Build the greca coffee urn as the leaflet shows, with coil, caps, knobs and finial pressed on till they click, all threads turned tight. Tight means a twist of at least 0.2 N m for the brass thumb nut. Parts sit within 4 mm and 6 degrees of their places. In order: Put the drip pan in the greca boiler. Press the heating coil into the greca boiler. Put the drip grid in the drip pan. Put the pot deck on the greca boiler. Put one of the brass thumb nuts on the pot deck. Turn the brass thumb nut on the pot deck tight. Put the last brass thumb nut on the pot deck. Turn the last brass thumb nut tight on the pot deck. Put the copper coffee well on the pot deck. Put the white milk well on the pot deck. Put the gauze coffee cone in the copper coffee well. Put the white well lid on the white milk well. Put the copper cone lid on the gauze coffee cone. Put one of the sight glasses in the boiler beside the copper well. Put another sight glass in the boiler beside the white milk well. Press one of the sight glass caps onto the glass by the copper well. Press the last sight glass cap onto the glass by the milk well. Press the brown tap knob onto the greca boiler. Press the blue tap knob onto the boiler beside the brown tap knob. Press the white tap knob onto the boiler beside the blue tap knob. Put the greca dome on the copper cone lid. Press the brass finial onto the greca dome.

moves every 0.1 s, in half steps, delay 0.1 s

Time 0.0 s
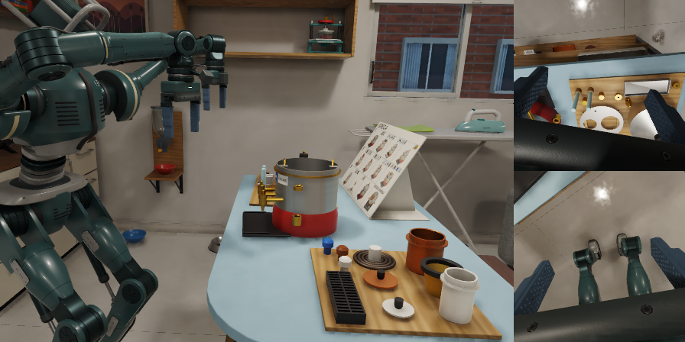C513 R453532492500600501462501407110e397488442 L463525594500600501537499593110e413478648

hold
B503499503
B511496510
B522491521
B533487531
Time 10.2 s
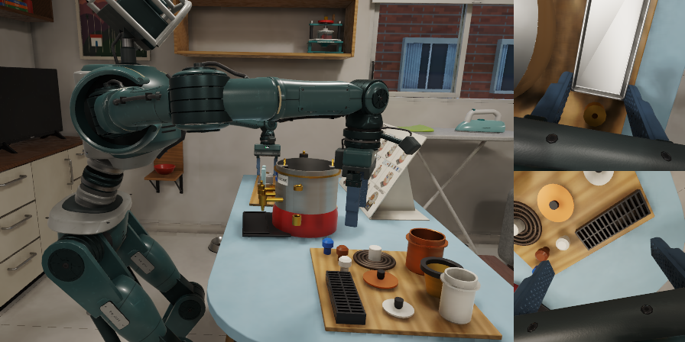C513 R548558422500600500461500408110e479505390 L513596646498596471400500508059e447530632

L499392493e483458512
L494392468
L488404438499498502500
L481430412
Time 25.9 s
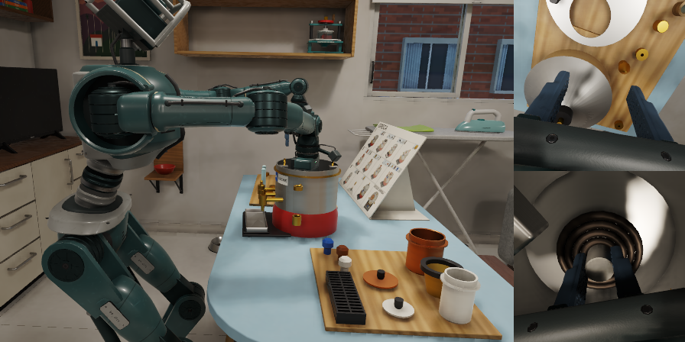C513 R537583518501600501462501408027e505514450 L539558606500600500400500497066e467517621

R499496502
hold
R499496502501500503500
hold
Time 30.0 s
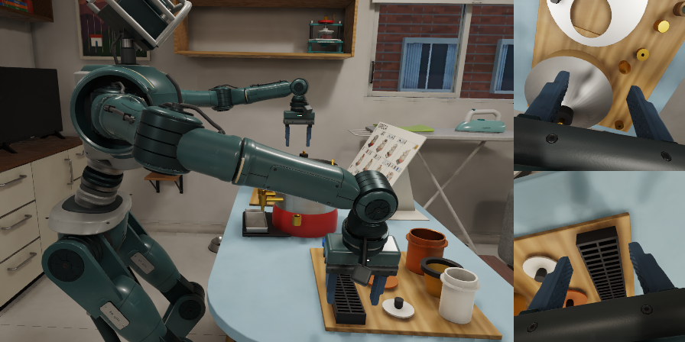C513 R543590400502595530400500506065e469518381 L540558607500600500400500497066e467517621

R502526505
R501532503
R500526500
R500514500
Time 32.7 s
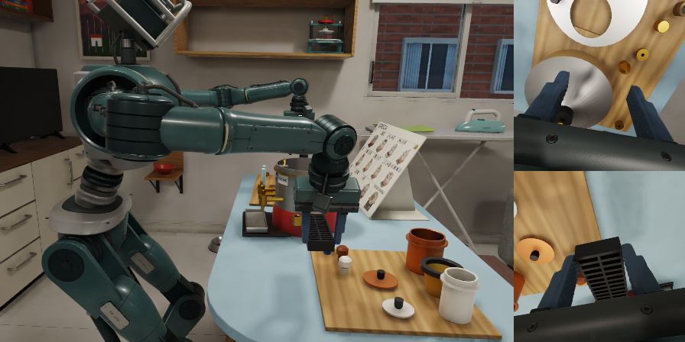C513 R530571424502595530400501505050e461513377 L540558607500600500400500497066e467517621

R447470603502498501500
R447468603
R446468605502496501500
R446468605e538480523
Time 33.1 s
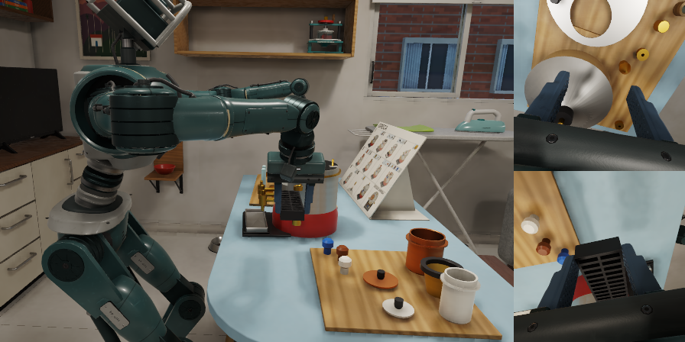C513 R518564447501595530400500503050e462511378 L540558606500600500400500497066e467517621

R446470605e544474529
R443470606501498503500
R444476604501496503500
R446490605
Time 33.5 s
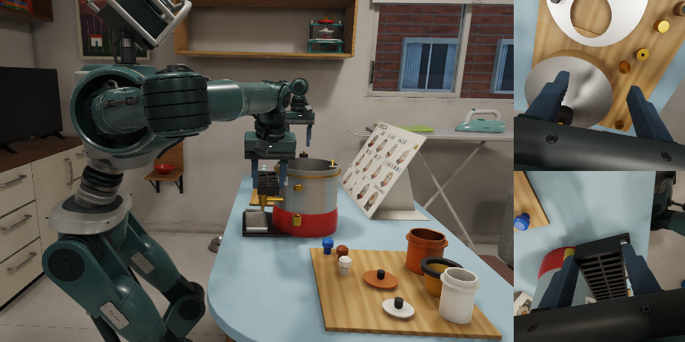C513 R505558469499596529400499501050e472506384 L540558607500600500400500497066e467517621

R447512603502498501500e566482564
R453546590e563496567
R460574576503498499500
R468596556503498499500
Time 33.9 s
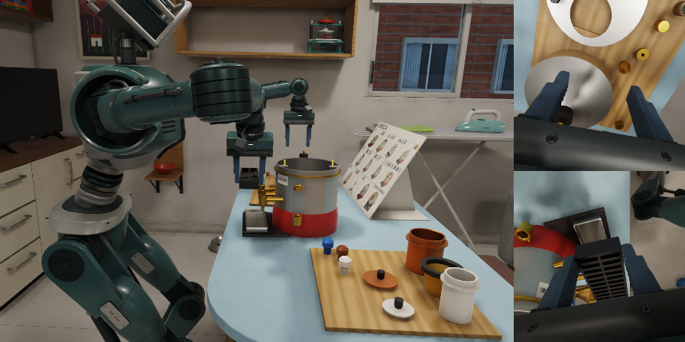C513 R494563490498596529400499500050e486503397 L540559607500600500400500497066e467517621

R477608542
R488606532500498500500
R502590523e521546535 Le500500500
R522554513
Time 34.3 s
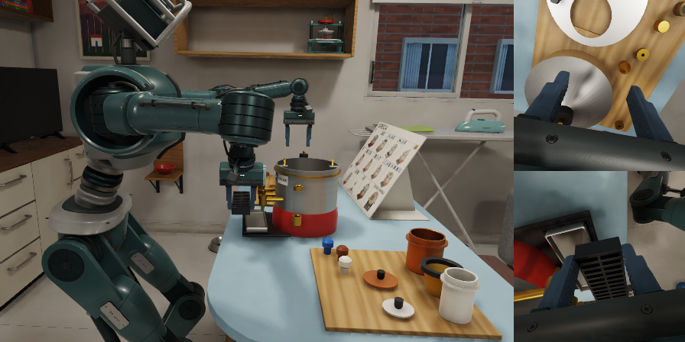C513 R490585499498596529400498498050e495513409 L540558607500600500400500497066e467517621

R545518504
R551502501
R543500499
R525500499501500498500
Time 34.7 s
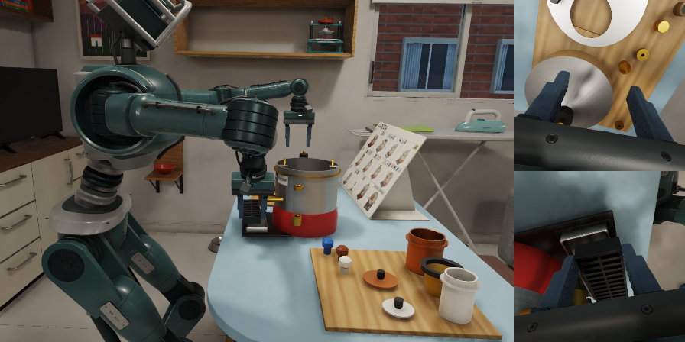C513 R499590500498596529400499498050e497517412 L540558606500600500400500497066e467517621

hold
hold
hold
R500502500
R502506501
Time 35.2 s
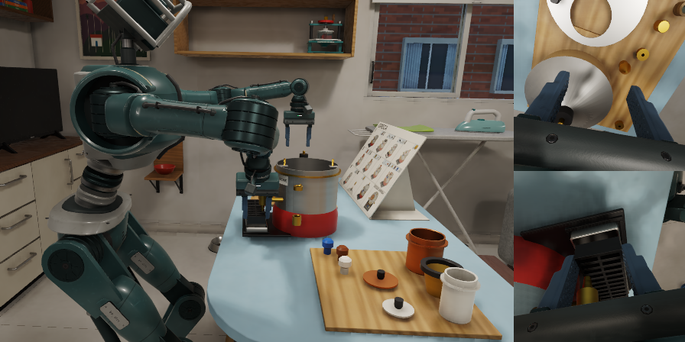C513 R501590500499595530400499498050e497517412 L540558607500600500400500497066e467517621

R502508501
R501508498
R501510498
R502510501
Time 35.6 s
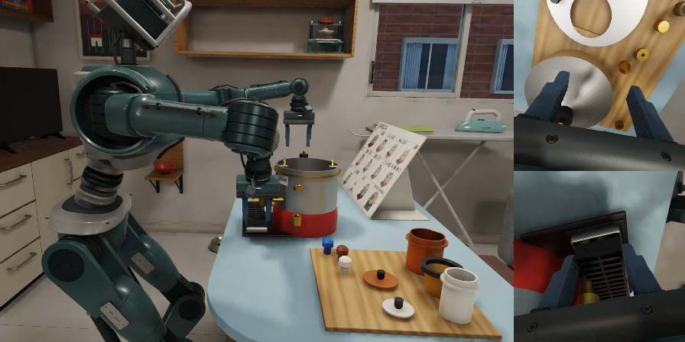C513 R501592500499596530400499498050e497518412 L540558607500600500400500497066e467517621

R501508503
R500500500500500500500
hold
hold
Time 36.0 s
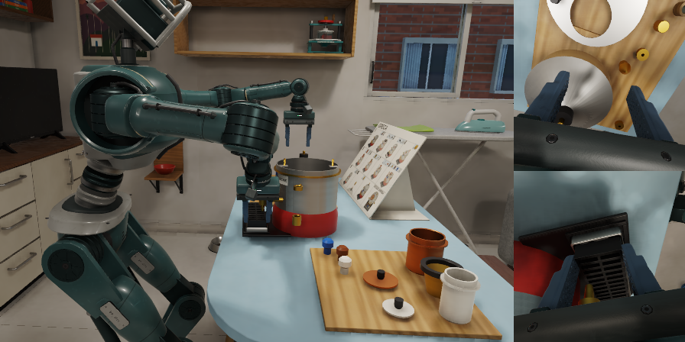C513 R501592500499595530400500498050e497519412 L540558607500600500400500497066e467517621

hold
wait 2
R500492500499502502500
R500488500
R500490500
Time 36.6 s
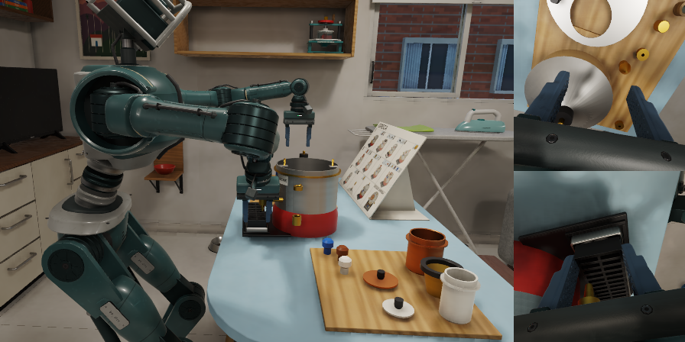C513 R501592500499595530400499499050e497518412 L540558607500600500400500497066e467517621

hold
hold
hold
R501502498
R501506498
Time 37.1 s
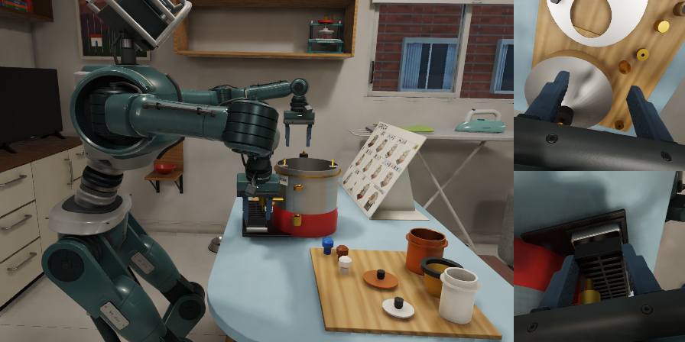C513 R501591500498596530400499499050e497517412 L540558607500600500400500497066e467517621

R500510500
R500510500
R500510500
R500500500
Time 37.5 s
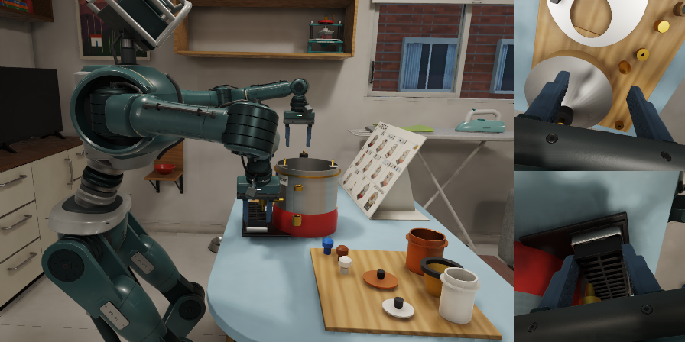C513 R501592500499595530400499499050e497518412 L540558607500600500400500497066e467517621

hold
hold
hold
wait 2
R500494500
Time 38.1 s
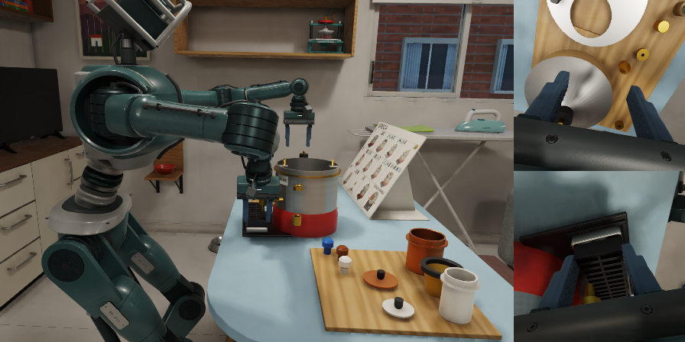C513 R501592500498595530400499499050e497518412 L540558607500600500400500497066e467517621

R500490500
R500492500
hold
hold
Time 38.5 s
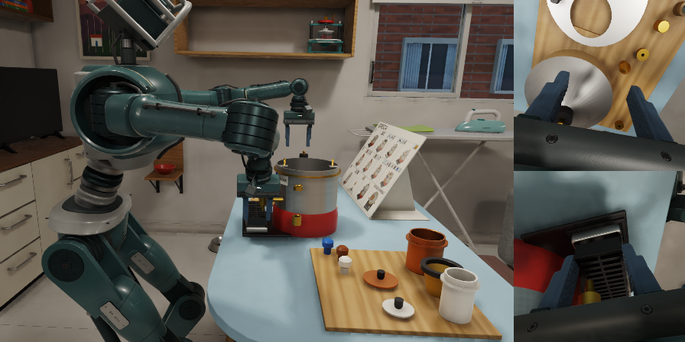C513 R501591500498596529400499499050e497518412 L540558607500600500400500497066e467517621

hold
R500504500
R500508500501500498500
R500510500
R500508500
R500510500
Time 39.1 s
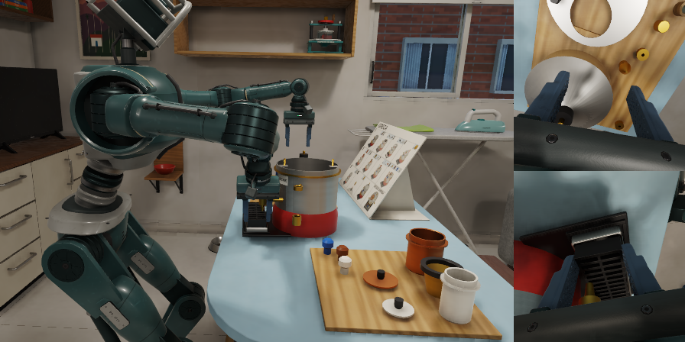C513 R501592500499595530400499499050e497519412 L540558607500600500400500497066e467517621

R498500499
hold
hold
hold
